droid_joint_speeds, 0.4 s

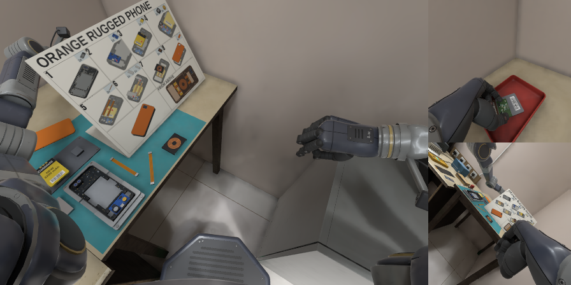R joints 92 69 -80 120 124 -67 -64, 349 -171 107, 23 40 -89, 11 90 43, 0, tips 21 44 80, 17 48 124, 6 43 74, -10 40 66, -22 39 60. L joints 50 77 -61 27 77 -48 16, 694 547 23, 32 -38 -87, -77 -64 -1, 16, tips 15 -24 125, 15 -67 126, 6 -44 67, -10 -41 60, -22 -40 54. Torso joints 438. Base. Head 6 56. Camera 103 8 487, 55 6 -83, 11 -99 0

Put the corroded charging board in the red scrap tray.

[0.00, 0.00, 0.00, 0.00, 0.00, 0.00, 0.00, 1.00, 0.000, 0.000, 0.000, 0.000, 0.000, 0.000, 0.000, 0.000, 0.000, 0.000, 0.000, 0.000, 0.000, 0.000, 0.000, 0.01, 0.03, 0.00, 0.02, -0.01, -0.03, 0.03, 0.80, -0.001, 0.018, 0.002, -0.001, -0.025, 0.002, 0.000, 0.001, 0.016, 0.000, 0.000, 0.006, 0.001, 0.005, 0.007, 0.000, 0.000, 0.000, 0.000, 0.00, 0.00]
